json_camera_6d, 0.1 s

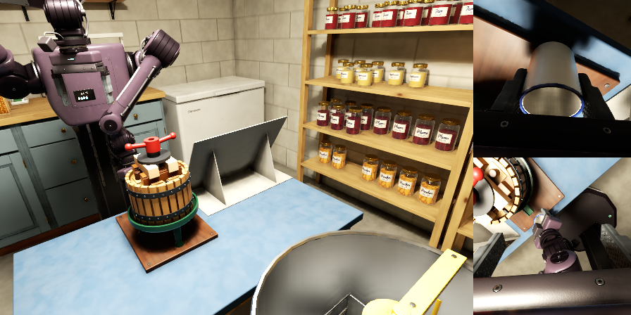R -399 -154 750, 5 91 41, -100 4 4, 110. L -325 136 1006, 31 92 25, 51 -38 77, 56. Base. Camera 584, -5 -91 -41
{"right": {"position": [-0.399, -0.154, 0.750], "rotation": [-0.021, 0.414, -0.910, -0.998, 0.039, 0.040], "gripper": 0.110}, "left": {"position": [-0.325, 0.136, 1.006], "rotation": [-0.804, 0.114, 0.584, 0.508, -0.380, 0.773], "gripper": 0.056}, "base": [0.000, 0.000, 0.000]}

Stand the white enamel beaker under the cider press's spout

{"right": {"position": [-0.399, -0.154, 0.750], "rotation": [-0.021, 0.413, -0.910, -0.998, 0.038, 0.040], "gripper": 0.110}, "left": {"position": [-0.311, 0.145, 0.992], "rotation": [-0.804, 0.114, 0.584, 0.508, -0.380, 0.773], "gripper": 0.047}, "base": [0.000, 0.000, 0.000]}
